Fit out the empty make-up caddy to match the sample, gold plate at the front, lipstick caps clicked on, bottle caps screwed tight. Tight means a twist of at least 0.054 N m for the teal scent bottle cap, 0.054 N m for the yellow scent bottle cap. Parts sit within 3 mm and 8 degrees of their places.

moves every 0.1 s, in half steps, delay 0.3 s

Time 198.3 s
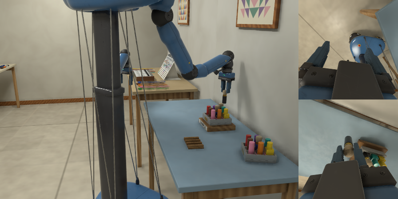C516 R625620684500600501559501419030e557577644 L454624780500600500578500438094e436589705

R526500383
R518500382
R516498381
R513498380
R511500381
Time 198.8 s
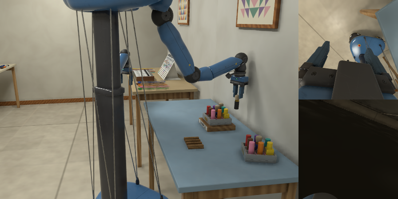C516 R634620653500600501559501419030e559579632 L454624780500600500578500438094e436589705

R509500380
R507498381
R505498382
R504500380
R502500379
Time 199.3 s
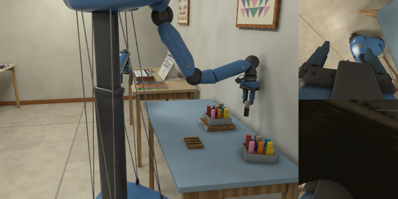C516 R638620620500600501559501419030e560579620 L454624780500600500578500438094e436589705

R500498380
R498498381
R498502381
R497522388
R497542397
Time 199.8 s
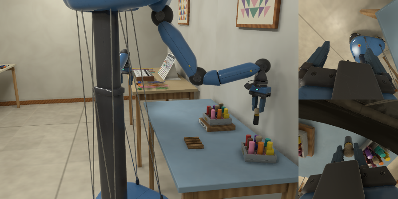C516 R638620587500600501559501419030e563576608 L454624780500600500578500438094e436589705

R496546424
R498540454
R499524480
hold
hold
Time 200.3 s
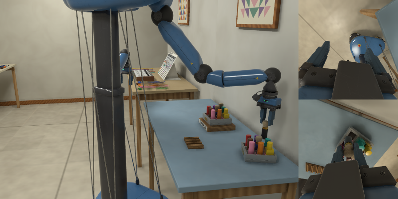C516 R637626559499600501559501419030e567570595 L454624780500600500578500438094e436589705

hold
hold
hold
R502500499
hold
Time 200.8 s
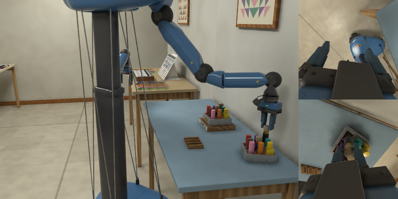C516 R637630556500600500559500419030e567570593 L454624780500600500578500438094e436589705

hold
R500498500
hold
hold
R500514500
R500528500
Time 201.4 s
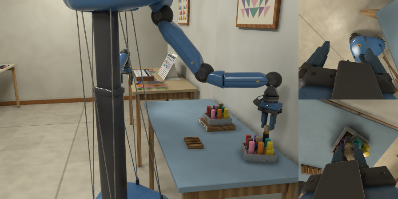C516 R638630555500600500559500419030e567569593 L454624780500600500578500438094e436589705

R500540500
R500544500500500500515
R500532500500500500506
R500514500
hold
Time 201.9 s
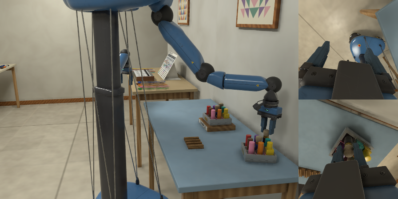C516 R638637555499600500559501419030e568569593 L454624780500600500578500438094e436589705

hold
hold
R500500500
hold
hold
hold
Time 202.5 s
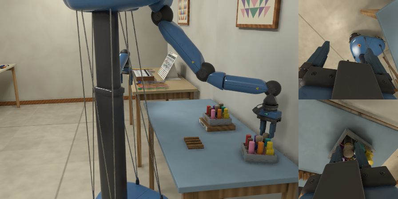C516 R638641555500600500559500419036e569568593 L454624780500600500578500438094e436589705

R498478501
R495454503499500498525
R477436511
R452434525
R423456539
R401484552
R390500558
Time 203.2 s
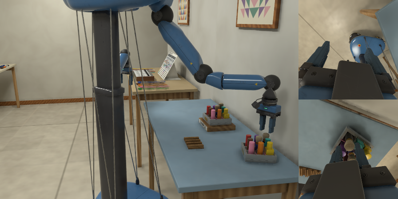C516 R636632556501600500559499419036e565572595 L454624780500600500578500438094e436589705

R389502560
R392502557
R401504552
R426514540
R454522524
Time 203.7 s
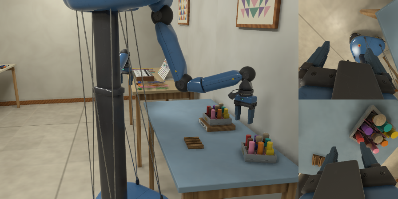C516 R610626570501600499559499419061e541586607 L454624780500600500578500438094e436589705

R478516510
R493506503
hold
hold
hold
